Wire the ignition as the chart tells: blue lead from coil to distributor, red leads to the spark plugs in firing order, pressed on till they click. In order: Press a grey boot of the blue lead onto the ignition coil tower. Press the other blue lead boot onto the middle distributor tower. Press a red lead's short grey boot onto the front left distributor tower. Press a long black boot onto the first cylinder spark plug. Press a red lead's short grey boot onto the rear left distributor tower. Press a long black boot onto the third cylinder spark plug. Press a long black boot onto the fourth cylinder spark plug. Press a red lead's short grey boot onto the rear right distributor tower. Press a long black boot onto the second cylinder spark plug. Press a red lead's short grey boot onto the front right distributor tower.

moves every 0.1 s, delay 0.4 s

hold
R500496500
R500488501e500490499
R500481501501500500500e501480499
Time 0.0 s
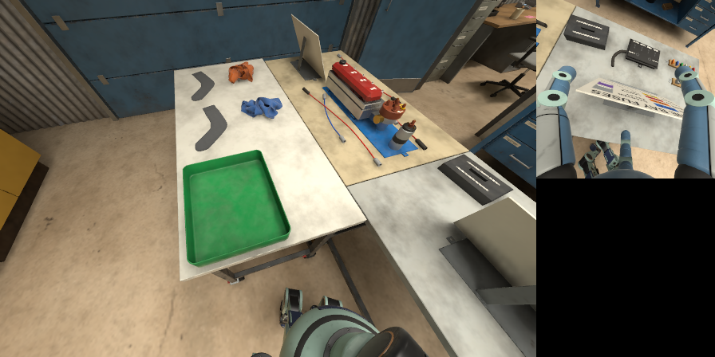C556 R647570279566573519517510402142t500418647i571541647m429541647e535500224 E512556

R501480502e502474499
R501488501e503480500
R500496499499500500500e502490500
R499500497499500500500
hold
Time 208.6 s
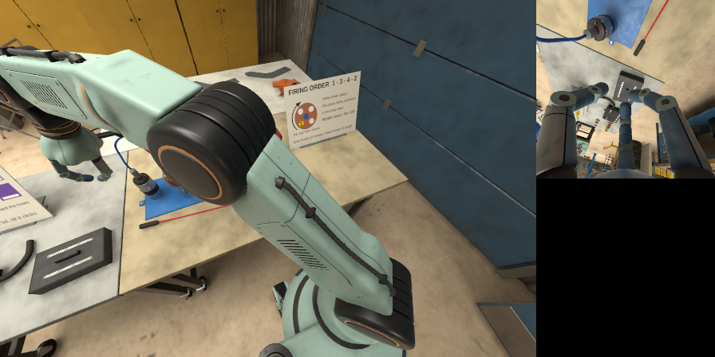C555 R384589319469595497525505403026t500464647i512507646m488506647e483529285 E480555

R481516478504499500500
R481525476503498501500
R484536481
R490545488500499502500
R495551495499499503500
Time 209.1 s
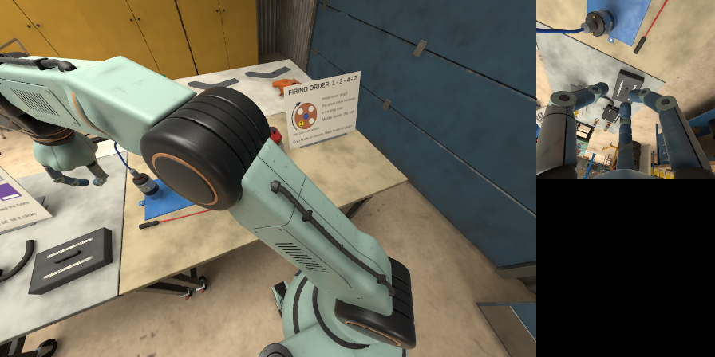C555 R380592314469595500526508404026t500464647i512507646m488506647e480531282 E480555

R500551499498499503500
R504552503497499503500
R506551506497499503500
R508550508498499503500
R509549509498500502500
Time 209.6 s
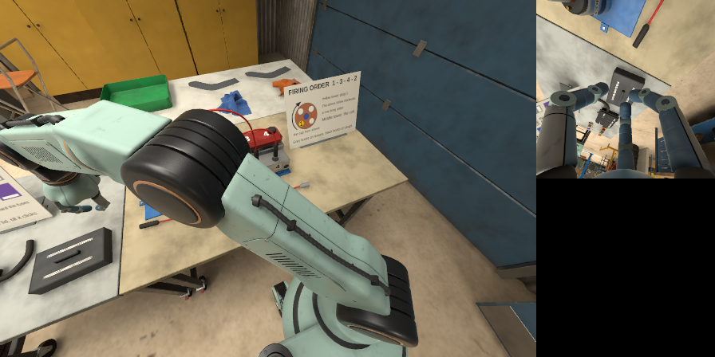C555 R374615307466594500528510405026t500464647i512507646m488506647e475536281 E480555

R510543509498500502500
R509538508498500502500
R508530507498500502500
R506522506
R504513503
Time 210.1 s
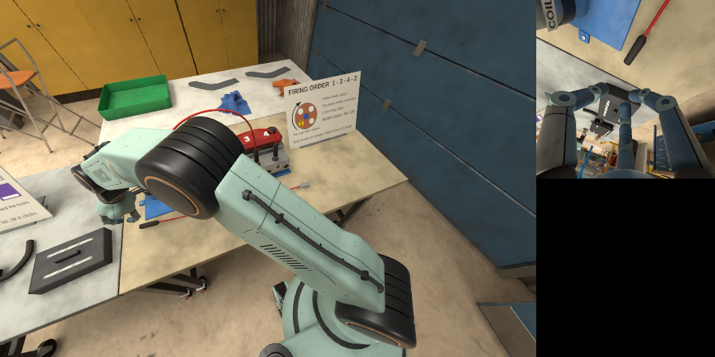C555 R378642310462592495529507405026t500464647i512507646m488506647e473543287 E480555

R501504501500500501500
hold
hold
R503513498500501500500
R506525497
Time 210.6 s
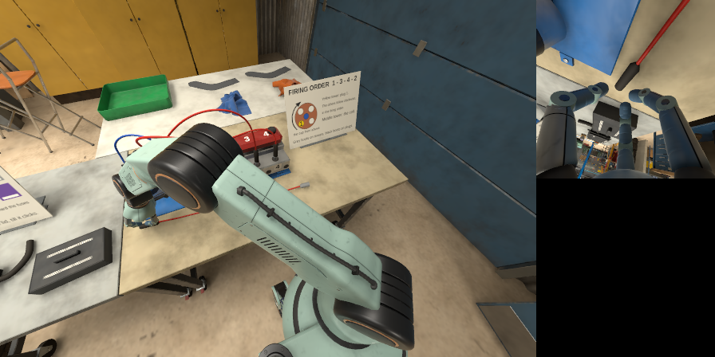C555 R381655313460591493529505404026t500464647i512507646m488506647e472546291 E480555

R504525499500501501500
R502520501
R500513501
R500509501
hold
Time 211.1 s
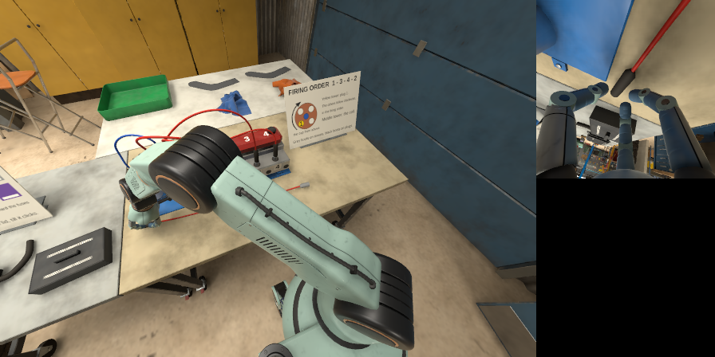C555 R383662313459591493528505404026t500464647i512507646m488506647e470550291 E480555

Ri505501504
Rt500499500i508502505
Rt500499499i510502505
R499503500t500509500i503499504m509495496
Rt500513502i502499502m514492491
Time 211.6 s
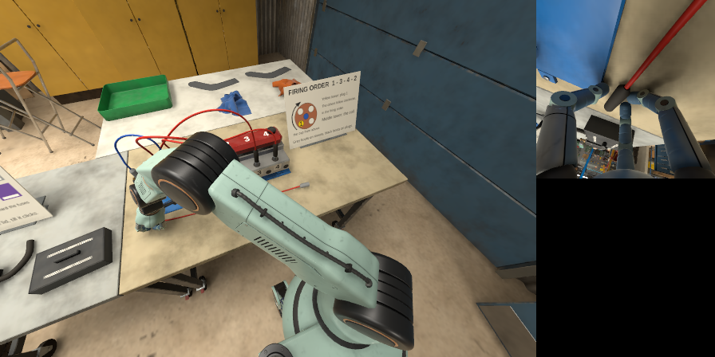C555 R383666313459591494527506404023t500465647i508506645m488506647e469552292 E480555

Rt500521497i497497499m512493492
Rt500523493i490492491
Rt500526490
Rm508493495
Rt500522491m512489490
Ri489489492m512487490
hold
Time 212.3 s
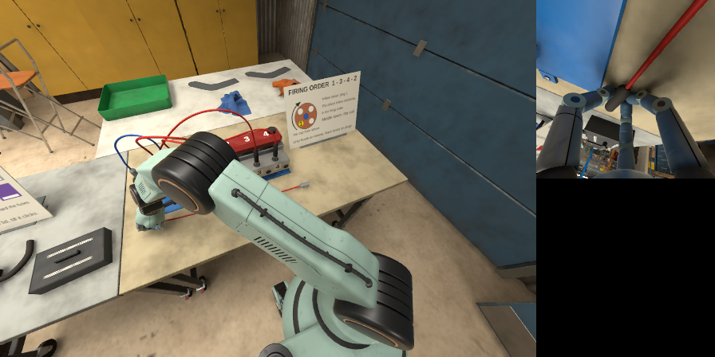C555 R383666313459591494527506404011t500476648i506506645m495505643e469552292 E480555

hold
hold
hold
hold
hold
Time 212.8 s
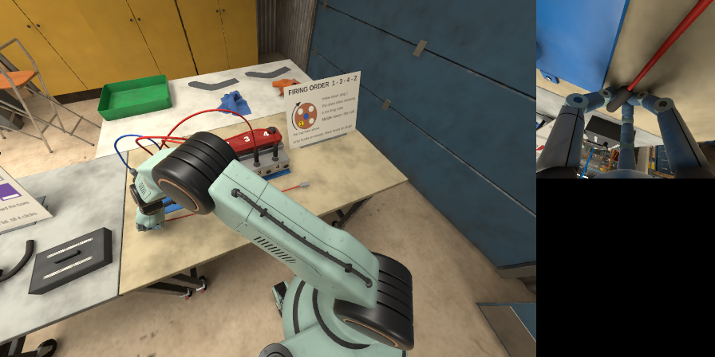C555 R383666314458591494527506404011t500478648i507507645m495507644e469552292 E480555

R501491498
R502480498500499498500
R508472501503497497500
R516472503507495495500
R523478505510493493500
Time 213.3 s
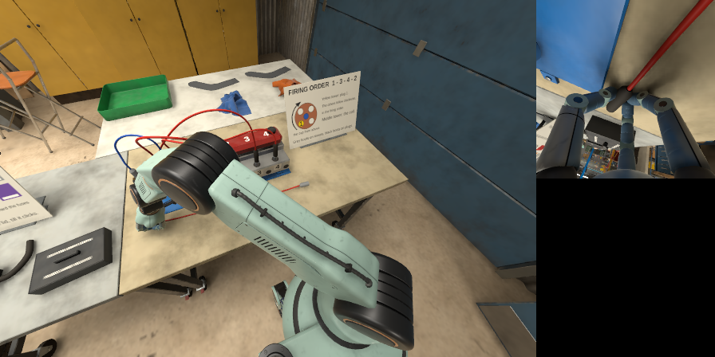C555 R383666313459591494527506404011t500478648i507507645m495507644e470551292 E480555

R527486506511492492500
R528490508512491491500
R529491508513490491500
R530490508514490491500
R530490508514491491500
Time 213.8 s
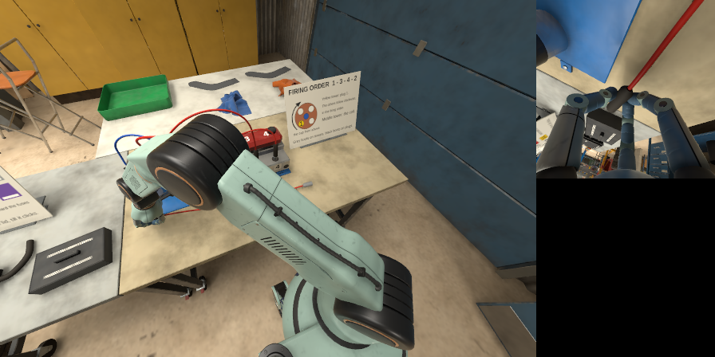C555 R391653315466594501537514408011t500478648i507508645m495507644e476539289 E480555

R529490508513491491500
R529490509513491491500
R530490509513491491500
R530490509513490491500
R529490509513491491500
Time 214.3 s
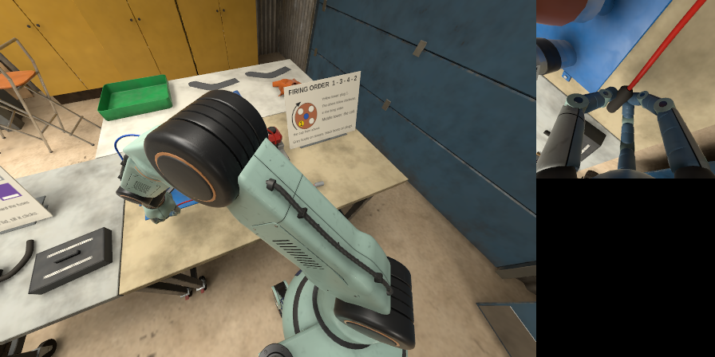C555 R407648319479596519555528422011t500478648i507508645m495507644e483529285 E480555

R529490509514491491500
R529490509513490492500
R529490510513490492500
R529490510513491492500
R529490510514491492500
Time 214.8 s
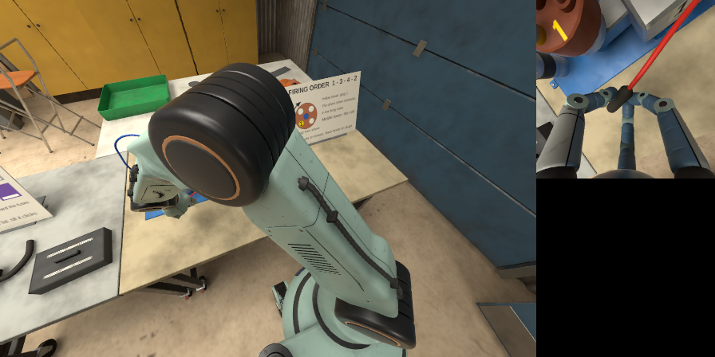C555 R424642325489591539573534441011t500478648i507508645m495507644e490522281 E480555

R528490511513490492500
R527490511513490492500
R527490512513491492500
R526490513513491492500
R525489514513490493500
